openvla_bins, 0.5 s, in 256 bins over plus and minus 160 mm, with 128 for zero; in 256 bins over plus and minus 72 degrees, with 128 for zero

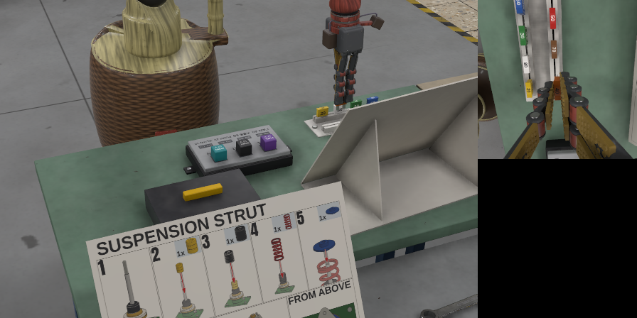R 239 -151 1722, 3 85 53, 37 48 -79, 8. Camera 1745, 0 -83 -55

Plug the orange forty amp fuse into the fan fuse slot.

46 131 85 107 138 115 0
